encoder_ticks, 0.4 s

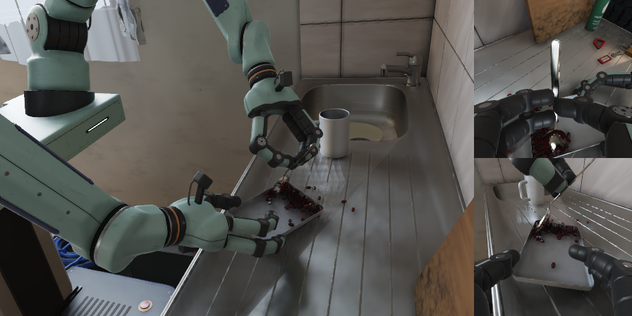R joints 23 57 12 110 87 41 -95, 668 -60 38, 44 79 -42, 85 -52 -7, 86, tips 0 -60 177, 15 31 176, -15 65 178. L joints -19 49 -21 103 87 35 -43, 734 15 110, 43 -59 -68, -68 -71 18, 0, tips 0 13 159, 15 -7 160, -15 -7 160. Torso joints 541. Camera 865 -605 469, -32 82 -47, 94 31 -11
2315,2700,2189,3302,3038,2516,964,86,0,-60,177,15,31,176,-15,65,178,1828,2610,1803,3221,3035,2451,1563,0,0,13,159,15,-7,160,-15,-7,160,541

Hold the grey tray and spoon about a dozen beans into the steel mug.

2315,2700,2189,3302,3039,2516,968,71,0,-36,175,15,31,176,-15,28,176,1803,2622,1781,3192,2954,2442,1676,0,0,10,157,15,-4,158,-15,-4,158,541
